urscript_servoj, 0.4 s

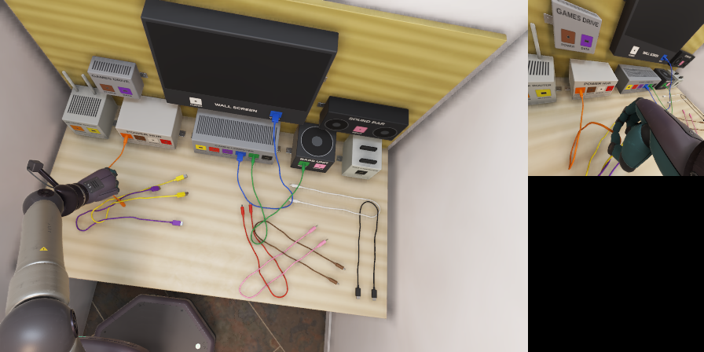R joints 5 27 33 107 -71 47 121, 560 117 169, 15 15 -98, 72 -70 0, 0, tips 18 37 107, 19 49 108, 6 45 63, -10 43 56, -22 42 51. Torso joints 621. Base. Camera 310 -265 1158, 33 -6 -94, 12 -99 11
servoj([0.0790, 0.4740, 0.5766, 1.8670, -1.2350, 0.8142, 2.1178])
rq_move(255)
set_thumb([0.018, 0.037, 0.107])
set_index([0.019, 0.049, 0.108])
set_middle([0.006, 0.045, 0.063])
set_ring([-0.010, 0.043, 0.056])
set_little([-0.022, 0.042, 0.051])
set_torso([0.621])
set_base([0.000, 0.000, 0.0000])

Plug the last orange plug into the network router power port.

servoj([0.0644, 0.4712, 0.5804, 1.8604, -1.2193, 0.8418, 2.1298])
set_thumb([0.019, 0.047, 0.102])
set_index([0.021, 0.040, 0.102])
set_middle([0.006, 0.045, 0.062])
set_base([0.000, 0.000, -0.0003])
